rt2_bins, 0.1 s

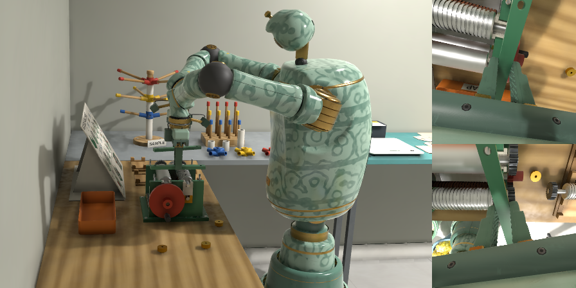R 448 -152 196, 1 1 -100, 33 -94 0, 17. L 450 42 188, 1 0 -100, -10 100 0, 17. Base. Camera 503 1817 708, -9 -97 -25, -100 8 5

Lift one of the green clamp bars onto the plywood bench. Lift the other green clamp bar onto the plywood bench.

0 117 122 127 127 128 162 237 126 142 124 128 128 128 237 128 128 128
